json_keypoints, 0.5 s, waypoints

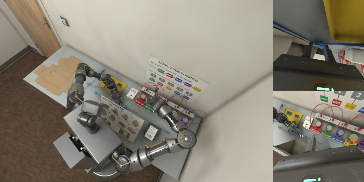R 525 -51 356, 37 44 -82, 77 -64 0, 21. L 411 192 20, -15 -81 -57, 98 -19 0, 37. Base. Camera 42 -296 1404, 37 30 -88, 72 -69 6
{"right": {"points": [481.2, -104.2, 454.5, 509.8, -38.3, 356.3, 541.0, -64.5, 356.2]}, "left": {"points": [428.7, 288.4, 88.2, 438.6, 186.4, 19.7, 382.8, 197.0, 19.4]}, "base": [0.0, 0.0, 0.000]}

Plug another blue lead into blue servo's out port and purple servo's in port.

{"right": {"points": [481.1, -104.0, 454.6, 504.7, -33.9, 356.3, 545.9, -68.5, 356.3]}, "left": {"points": [427.9, 289.0, 88.0, 419.7, 190.4, 19.4, 400.1, 194.1, 19.3]}}
